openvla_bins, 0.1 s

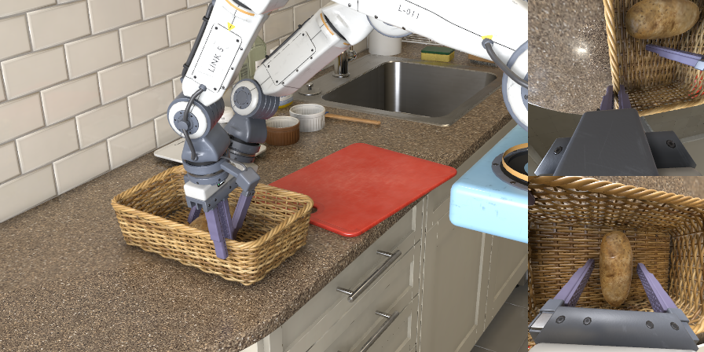R -93 92 1301, -32 91 24, -75 -40 52, 80. L -62 113 1157, 14 84 52, 56 -50 66, 8. Camera 641, -4 -91 -40

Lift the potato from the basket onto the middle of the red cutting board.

128 128 128 128 128 128 127 128 128 128 128 128 128 19
